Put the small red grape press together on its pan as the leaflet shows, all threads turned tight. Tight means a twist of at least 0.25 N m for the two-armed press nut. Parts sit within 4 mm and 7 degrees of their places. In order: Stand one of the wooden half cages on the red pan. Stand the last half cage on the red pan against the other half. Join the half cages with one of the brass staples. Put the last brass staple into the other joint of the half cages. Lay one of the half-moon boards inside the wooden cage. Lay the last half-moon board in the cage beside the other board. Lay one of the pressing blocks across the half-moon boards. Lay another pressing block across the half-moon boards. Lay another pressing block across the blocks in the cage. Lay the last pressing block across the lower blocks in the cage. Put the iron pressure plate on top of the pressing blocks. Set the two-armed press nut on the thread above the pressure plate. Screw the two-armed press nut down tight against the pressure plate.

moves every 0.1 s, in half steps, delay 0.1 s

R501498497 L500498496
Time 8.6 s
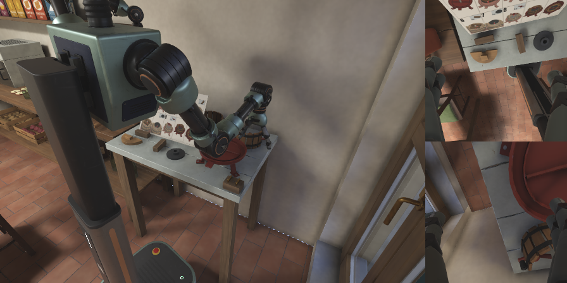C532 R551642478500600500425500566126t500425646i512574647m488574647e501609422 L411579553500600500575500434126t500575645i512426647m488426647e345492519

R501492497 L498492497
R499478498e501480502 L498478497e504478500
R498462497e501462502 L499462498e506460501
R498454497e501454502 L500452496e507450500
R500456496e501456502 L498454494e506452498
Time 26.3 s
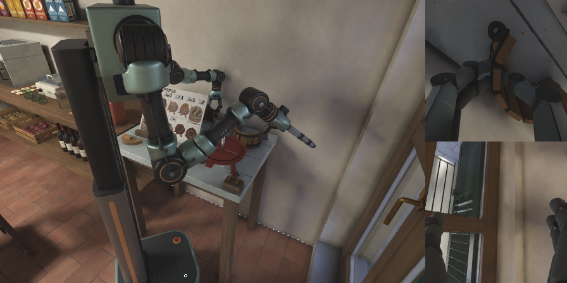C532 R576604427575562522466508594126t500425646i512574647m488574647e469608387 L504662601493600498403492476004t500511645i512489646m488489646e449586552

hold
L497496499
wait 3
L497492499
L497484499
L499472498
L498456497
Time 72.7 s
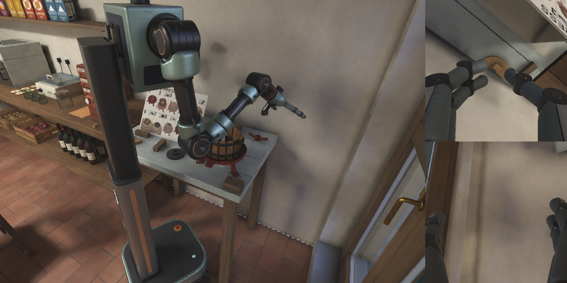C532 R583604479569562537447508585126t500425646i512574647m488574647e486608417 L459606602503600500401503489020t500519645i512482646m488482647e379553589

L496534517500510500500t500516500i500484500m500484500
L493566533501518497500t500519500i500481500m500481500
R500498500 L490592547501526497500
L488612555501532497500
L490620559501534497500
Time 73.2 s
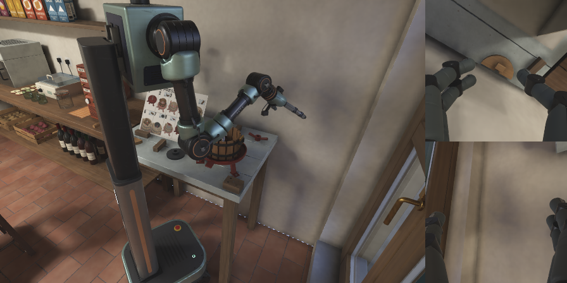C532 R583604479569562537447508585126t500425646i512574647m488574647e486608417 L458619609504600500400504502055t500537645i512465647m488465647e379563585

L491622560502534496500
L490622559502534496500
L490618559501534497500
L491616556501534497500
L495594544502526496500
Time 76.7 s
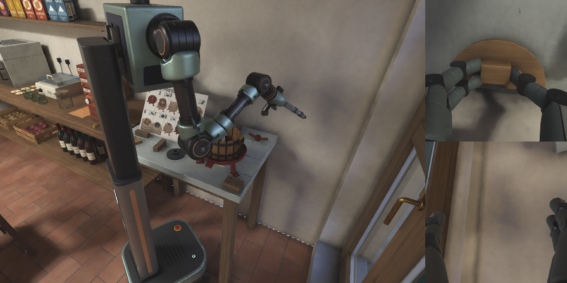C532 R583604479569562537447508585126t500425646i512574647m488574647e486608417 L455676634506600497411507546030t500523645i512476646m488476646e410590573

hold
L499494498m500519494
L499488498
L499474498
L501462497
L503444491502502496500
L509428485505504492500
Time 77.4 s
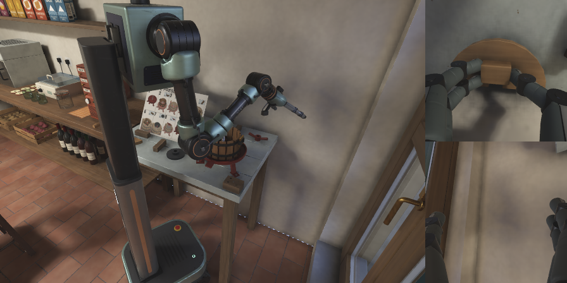C532 R583604479569562537447508585126t500425646i512574647m488574647e486608417 L455669633507600497412508546030t500523645i512476646m488476646e405589573

L524416470506506491500
L541410457506506491500
L565418442504506495500
L583428432503504498500
L595438427506502501500
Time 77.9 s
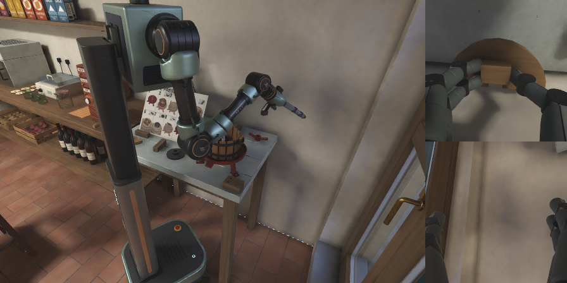C532 R582604479569562537447508585126t500425646i512574647m488574647e486608417 L468649622513599502414510551030t500523645i512476646m488476646e398589572

L597444425
L599446424504502502500
L596448424504502502500
L594448425504500502500
L593446426
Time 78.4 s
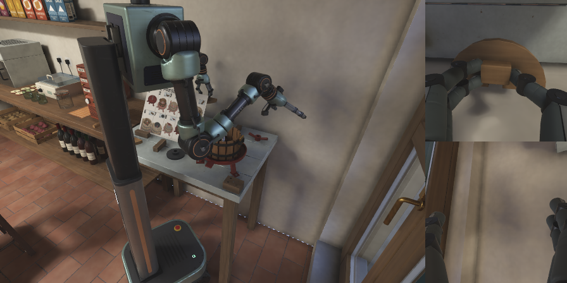C532 R583604479569562537447508585126t500425646i512574647m488574647e486608417 L494635603510599506415506552030t500523645i512476646m488476646e423599559

L594444425
L594444425498498497500
L593444426497496495500
L589444428496496493500
L584446431495496492500
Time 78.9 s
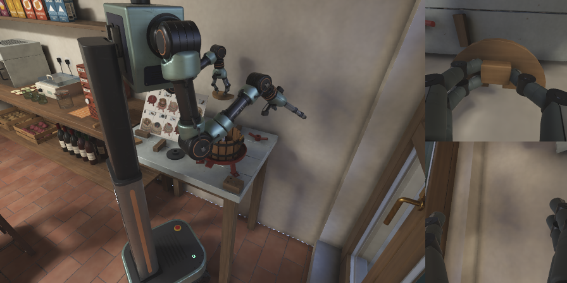C532 R583604479569562537447508585126t500425646i512574647m488574647e486608417 L520621584513599504414509550030t500523645i512476646m488476646e451596543

L570454443495496492500
L549468459
L529480474500500496500
L510490489
L502494499
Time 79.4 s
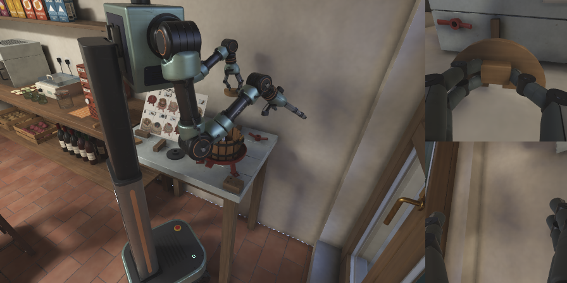C532 R583604478569562537447508585126t500425646i512574647m488574647e486608417 L532614575517598503413514548030t500523645i512476646m488476646e461592537

hold
L497498499
hold
hold
L494498499
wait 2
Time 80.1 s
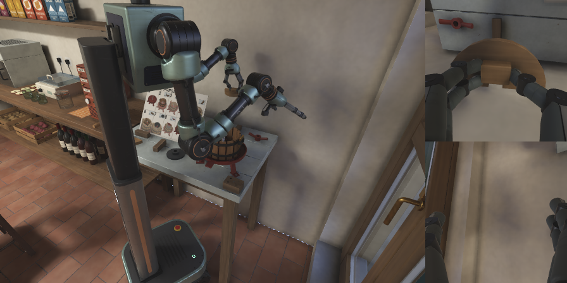C532 R583604478569562537447508585126t500425646i512574647m488574647e486608417 L532614575517598503413514548030t500523645i512476646m488476646e461592536

L497498499
hold
hold
B498498500
B493493500
B486485500
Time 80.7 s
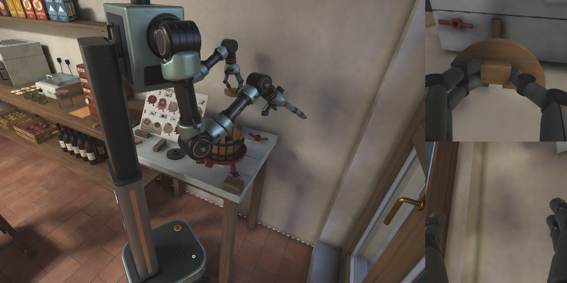C532 R583605478569562537447508585126t500425646i512574647m488574647e486608417 L532614574517598502413514548030t500523645i512476646m488476646e461592536

B479477499
B472469499
B466462499
B460456499
B458454499
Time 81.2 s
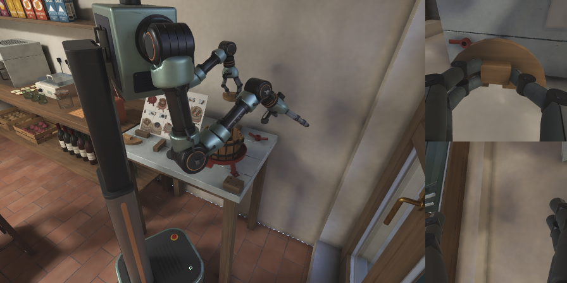C532 R578604454569562537447508585126t500425646i512574647m488574647e481608392 L528614550518598502414514548030t500523645i512476646m488476646e456592511

B456452499
B454449499
B454450499
B454450499
B458455499
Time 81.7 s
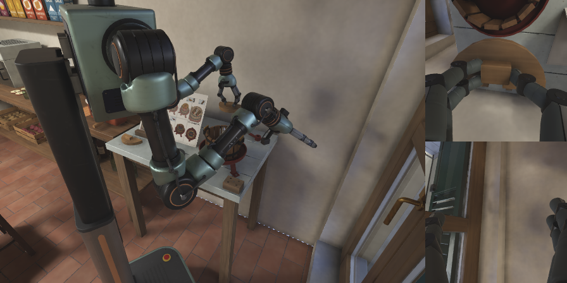C532 R572604422569562537448508585126t500425646i512574647m488574647e476608364 L522614518517598502414514548030t500523645i512476646m488476646e451592483

B461458499
B466462499
B472469499
B478476500
B486485500
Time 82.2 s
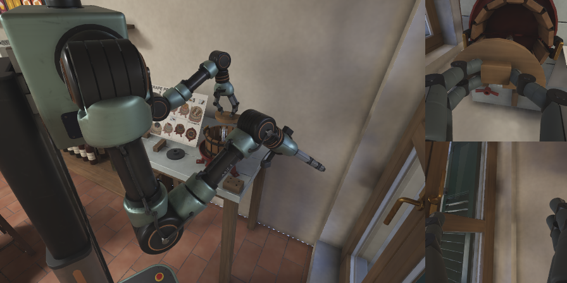C532 R567604394569562537448507585126t500425646i512574647m488574647e471608336 L518614490517598503414514549030t500523645i512476646m488476646e446592455

B493492500
hold
hold
hold
hold
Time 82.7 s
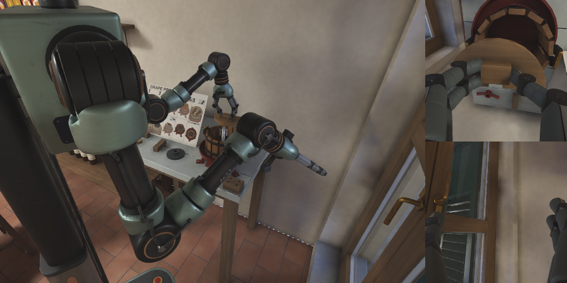C532 R567605391569562537448508585126t500425646i512574647m488574647e470608331 L517614488517598502414514549030t500523645i512476646m488476646e445592450

hold
hold
hold
hold
hold
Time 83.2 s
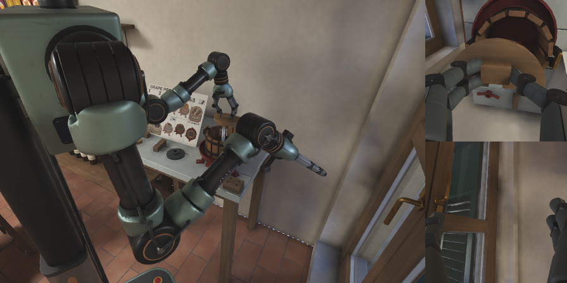C532 R566604390569562537448508585126t500425646i512574647m488574647e469608330 L517614487518598502414514549030t500523645i512476646m488476646e445592449

hold
L491506497
L484516494498500501500
L477530491496500505500
L475538490493500507500
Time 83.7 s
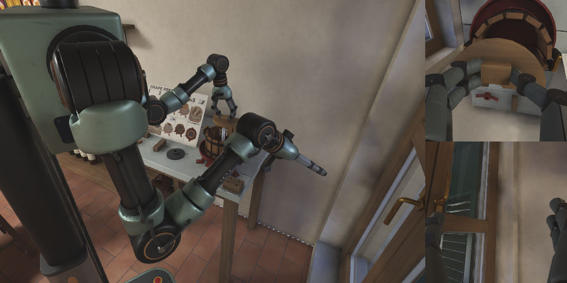C532 R567604390569562537448508585126t500425646i512574647m488574647e469608330 L515617486517599502414514549030t500523645i512476646m488476646e444593449

L477542491492500510500
L481538493493502512500
L488530493497502509500
L491526494498500508500
L495518496
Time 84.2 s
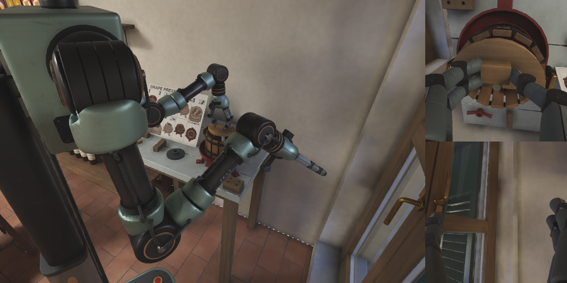C532 R567604391569562537448508585126t500425646i512574647m488574647e469608330 L511627484508600496413509549030t500523645i512476646m488476646e441595449

L497508499
L497502499
hold
hold
hold
L500498504
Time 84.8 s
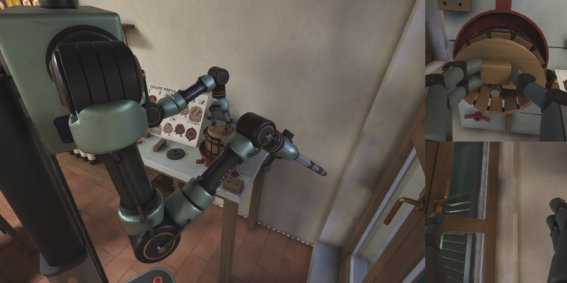C532 R566604390569562537448508585126t500425646i512574647m488574647e469608330 L510629484507600496413508548030t500523645i512476646m488476646e441595448

L502500511
L501502509499500503500
L499502503
L497504499500500500500
L496506498
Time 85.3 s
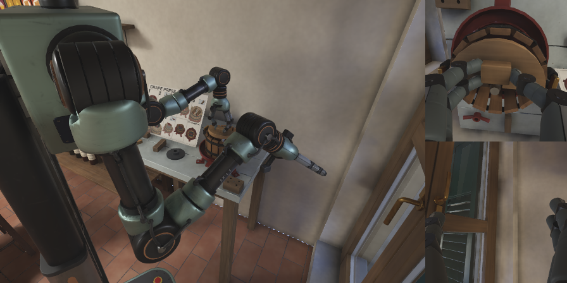C532 R567604391569562537448508585126t500425646i512574647m488574647e469608330 L511630486505600496413507548030t500523645i512476646m488476646e441594450

L496512498
L497520499
L497528499
L497538499
L498552501
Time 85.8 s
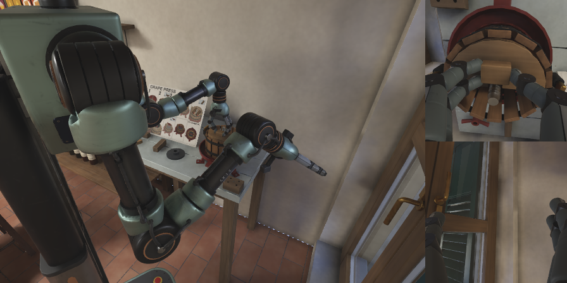C532 R566604390569562537448508585126t500425646i512574647m488574647e469608330 L511637486506600496413507548030t500523645i512476646m488476646e440596450

L497568499
L497572499
L497566499
L497548499
L499530498
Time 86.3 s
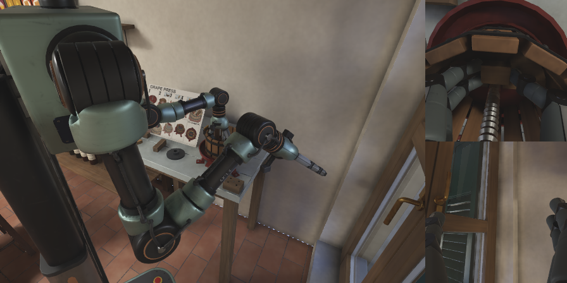C532 R566604390569562537448508585126t500425646i512574647m488574647e469608330 L511654486505600495413507548030t500523645i512476646m488476646e438597450

L499518498
L499512498
hold
hold
L497500499t500483494i500514496m500514496
Lt500494498i500505499m500505499
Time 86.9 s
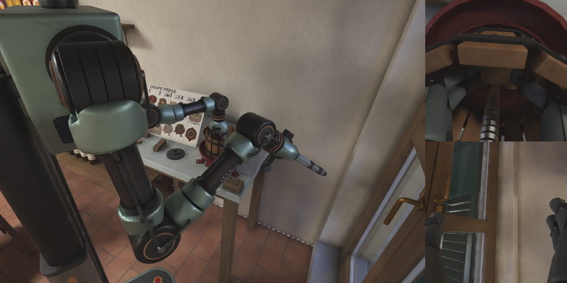C532 R566604390569562537448508585126t500425646i512574647m488574647e469608330 L511658486506600496413507548031t500524645i512476647m488476647e438597450

Lt500501500i500499500m500499500
Lt500502500i500498500m500498500
Lt500503500i500497500m500497500
hold
hold
Lm500499500
Lt500502501
Lt500503501
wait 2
L497498499
L497494499t500503500
L497486499
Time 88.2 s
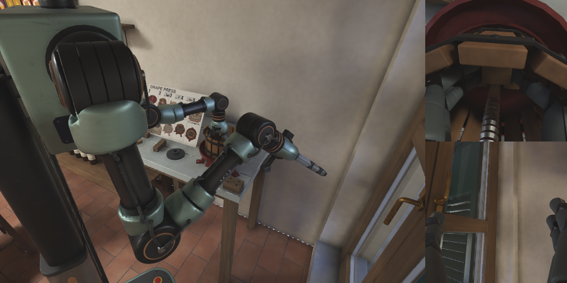C532 R567604390569562537448508585126t500425646i512574647m488574647e469608330 L511657486506600496413507548039t500529645i512472647m488472647e438597450

L497468499t500501500
L497450499t500499500
L497422499t500499500
L499402498
L499410498
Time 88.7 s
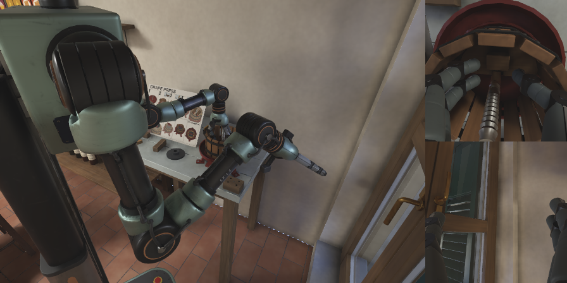C532 R566604390569562537448508585126t500425646i512574647m488574647e469608330 L511642486506600496413507548039t500529645i512472647m488472647e439596449

L497440499
L497472499t500501500
hold
hold
L497498499i500499500
L497496499t500504500i500495500m500495500
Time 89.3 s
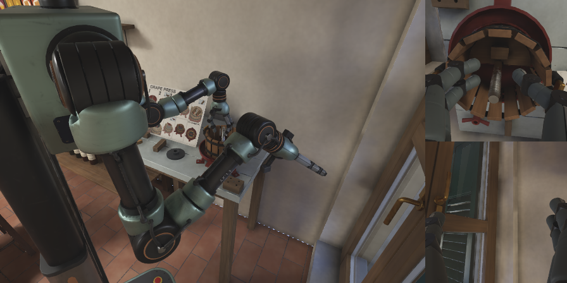C532 R567604390569562537448508585126t500425646i512574647m488574647e469608330 L511634486506600496413507548040t500529645i512472647m488472647e440595450

L497486499t500510500i500490500m500490500
L495472503499496498500i500491500
L486452511500484496500
L473444520499470491500i500497500m500497500
L442462532495444492500
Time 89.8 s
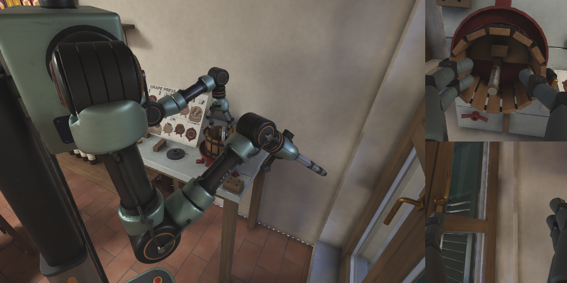C532 R567604390569562537448508585126t500425646i512574647m488574647e469608330 L510629487508600496411509544058t500539645i512463647m488463647e440595451

L412490540489424490500
L388520541488416493500
L380538535490418499500
L379546538494418499500
L383548544501418497500
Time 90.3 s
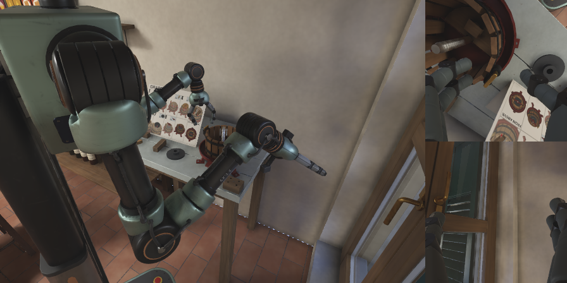C532 R566604391569562537448508585126t500425646i512574647m488574647e469608330 L488628496516599497403516482060t500539645i512462647m488462647e415603461

L387548549506418498500
L389548550508422502500
L389548553509424506500
L390548554510426508500
L388548555508428509500
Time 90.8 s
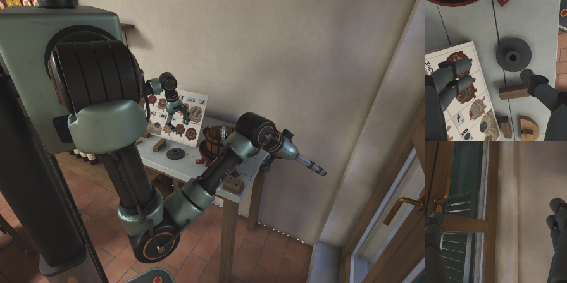C532 R566604391569562537448508585126t500425646i512574647m488574647e470608330 L454642510510598515444518419060t500539645i512462647m488462647e373595473

L390546552507428510500
L386544552504426509500
L388540548499428506500
L383536547497426502500
L382534545494424499500
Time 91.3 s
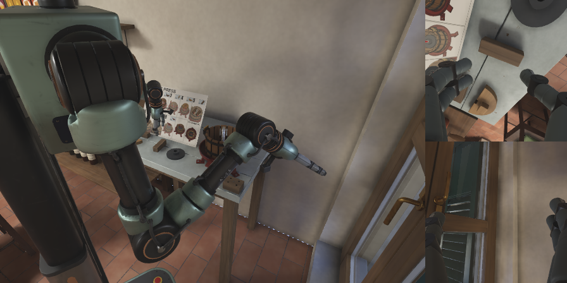C532 R566604391569562537448508585126t500425646i512574647m488574647e470608330 L427654523493598519498518402060t500539645i512462647m488462647e360582480

L379532545494422494500
L375532542496420491500
L380528539497422488500
L385526536499426487500
L410524530501442490500
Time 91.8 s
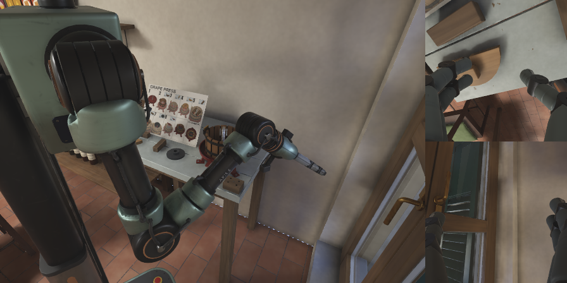C532 R566604391569562537448508585126t500425646i512574647m488574647e470608330 L392664535490599506569511428060t500539645i512462647m488462647e349554493

L436524520501460494500
L467520507501478497500
L488514500
L499506498
hold
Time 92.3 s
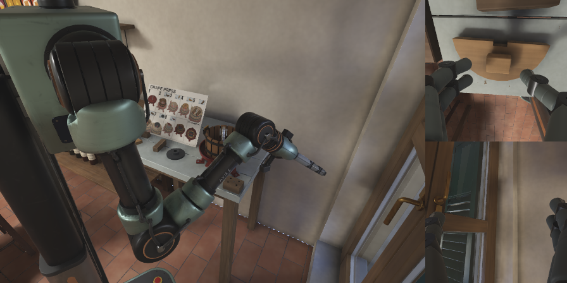C532 R566604391569562537448508585126t500425646i512574647m488574647e470608330 L380670539493600504585508448060t500539645i512462647m488462647e348557491

L501498497
hold
Lt500496500i500504500m500504500
L500504496502500499500t500495500i500505500m500505500
L501512497i500505500m500505500
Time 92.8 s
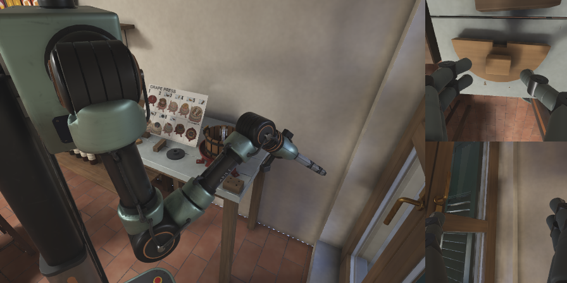C532 R566604391569562537448508585126t500425646i512574647m488574647e470608330 L381670539493600504585508448059t500539645i512463647m488463647e348558491

L501520497t500495500i500505500m500505500
L501524497t500495500i500505500m500505500
L500524496i500505500m500505500
L501518497t500496500i500505500m500506500
L501508497t500496500i500505500m500506500
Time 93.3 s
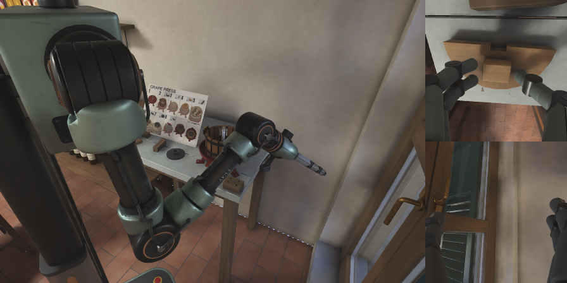C532 R566604391569562537448508585126t500425646i512574647m488574647e470608330 L381675539494600504585508448044t500531645i512470647m488470647e349566486

Lt500496501i500505500m500506500
L496502498t500496501i500502500m500501500
Lt500495500i500500499
L496502498500500500500
Lt500494499
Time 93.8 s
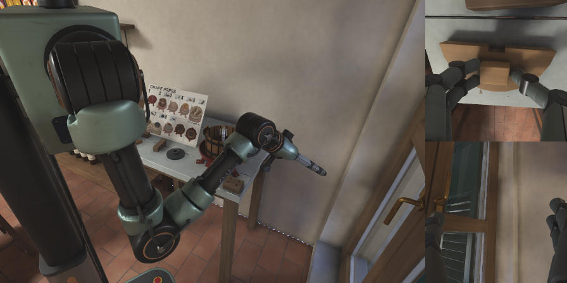C532 R566604390569562537448508585126t500425646i512574647m488574647e470608330 L381676539494600504585507448038t500528646i512473647m488473647e350568486

Lt500495500
Lt500495500i500500501
Lt500497499i500503500m500505499
L496502498t500488496i500511498m500513497
Lt500480492i500517495m500519494
L496496498t500478490i500517494m500520493
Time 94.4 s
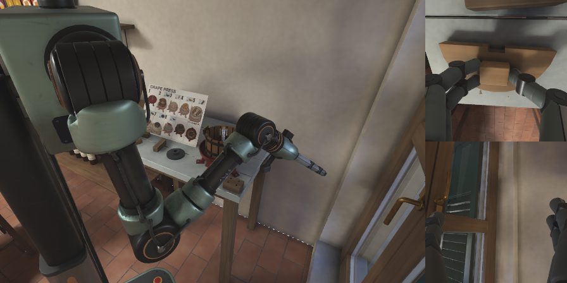C532 R566604391569562537448508585126t500425646i512574647m488574647e470608330 L381676539494600504585507448031t500523645i512474647m488474647e350568486

L498488497t500477490i500517494m500521493
L499474498t500477491i500517495
L499460498m500520494
L493450493500498500500
L497446481498498497500
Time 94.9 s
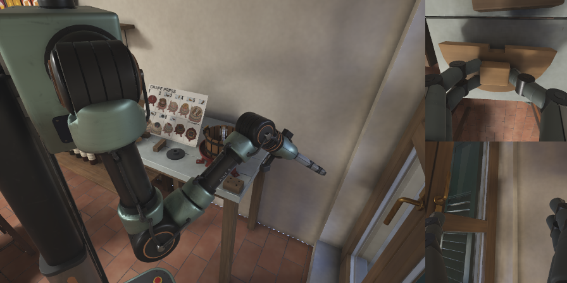C532 R566604391569562537448508585126t500425646i512574647m488574647e470608330 L381671539494600505585507448030t500522645i512475646m488475647e348561489

L522458460490506495500
L554466446485516495500
L583458456488532496500
L604442473491546497500
L612428485496552498500
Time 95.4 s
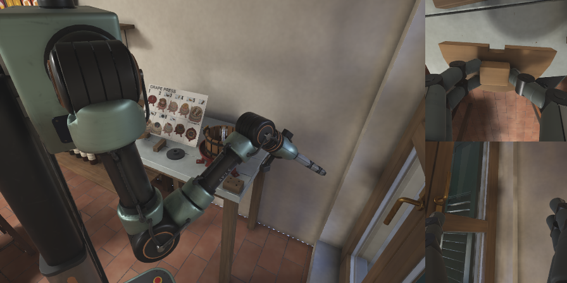C532 R566604391569562536448508585126t500425646i512574647m488574647e470608330 L397658530497600496572499431030t500522645i512475646m488475647e356539502

L605420489502554499500e508510505
L598408494506558501500e508506505
L589404497508554502500e506514501
L580396506512556504500e507518500
L572400508515554505500e502552492
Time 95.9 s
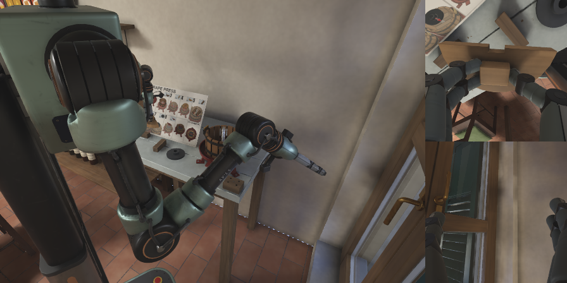C532 R566604391569562537448508585126t500425646i512574647m488574647e469608330 L420637530495600502535504406030t500522645i512475646m488475647e358539504

L562424508515546505500e508600478
L556452502511540502500
L565470494508546502500
L580476487506556501500
L601476480506568501500
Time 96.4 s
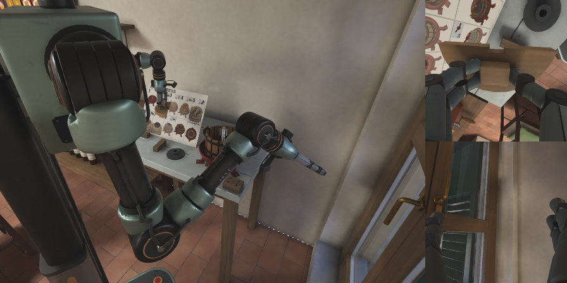C532 R566604391569562537448508585126t500425646i512574647m488574647e470608330 L440621531497599515485514402030t500522645i512475646m488475647e368571496

L612472478506576498500
L621470474507584496500
L622470471507588496500
L621474467503590498500
L621478462502588499500
